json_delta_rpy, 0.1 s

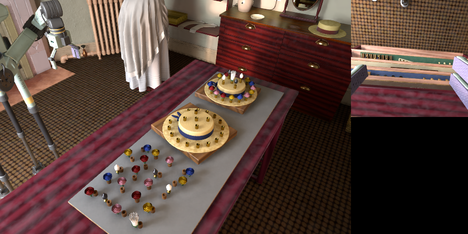R 441 229 1050, 0 0 -100, 0 100 0, 120. Base. Camera 1445 -499 1639, -38 68 -63, 87 50 1

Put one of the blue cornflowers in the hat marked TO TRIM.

{"base": {"forward": 11.9, "left": 7.7, "turn_left": -0.2}}
